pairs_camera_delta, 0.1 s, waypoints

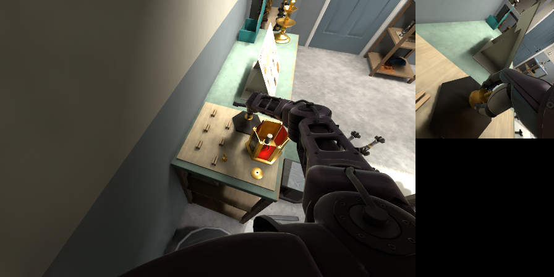R 212 -122 848, 0 56 83, 37 -77 51, 26, tips 13 20 104, 20 58 105, 5 58 105, -8 33 54, -18 33 49. Base. Head -18 56. Camera 719, 0 -56 -83

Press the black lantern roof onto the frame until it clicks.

position x=-4 y=-44 z=-69 rotation rx=-0.4 ry=-0.3 rz=-0.5 grip=-16 thumb thumb_x=+1 thumb_y=+18 thumb_z=-5 index index_x=-1 index_y=-11 index_z=-2 middle middle_x=-1 middle_y=-10 middle_z=-3 ring ring_x=+0 ring_y=+0 ring_z=-4 little little_x=+0 little_y=+0 little_z=-3 | base forward=+0 left=+0 turn_left=+0.0 | head pan=+0.1 tilt=+0.0
